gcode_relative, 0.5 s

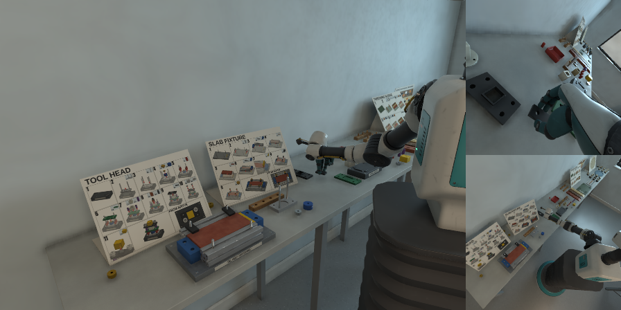R 347 -718 49, 0 -3 -100, -24 -97 2, 24, tips 15 27 124, 23 66 125, 6 66 126, -9 41 58, -21 40 53. Base. Camera 208 727 664, 37 -86 -35, -92 -38 -4

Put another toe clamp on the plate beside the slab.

G91 G1 X9.5 Y30.7 Z85.6 A0.2 B0.1 C8.5 S8.7
M100 (middle) 0.2 -1.3 -0.5
M100 (ring) -0.7 2.0 -2.3
M100 (little) -0.3 0.8 -1.8
